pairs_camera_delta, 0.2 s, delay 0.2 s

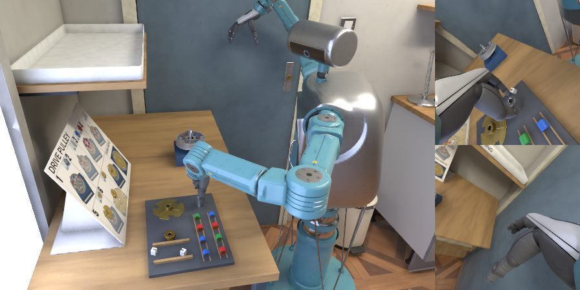R 117 -464 1488, -2 88 48, -98 -12 18, 96, tips 15 -12 123, 21 106 124, 4 106 125. L -53 154 1041, -2 88 48, 18 48 -86, 16, tips 15 -25 124, 15 -69 125, 6 -44 75. Base. Camera 694, 2 -88 -48

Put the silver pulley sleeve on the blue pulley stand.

R: position x=+0 y=+0 z=+0 | L: position x=+0 y=+0 z=+0 grip=-8 thumb thumb_x=+0 thumb_y=-4 thumb_z=+0 index index_x=+0 index_y=+5 index_z=+0 middle middle_x=+0 middle_y=+1 middle_z=+0 | base forward=+0 left=+0 turn_left=+0.0
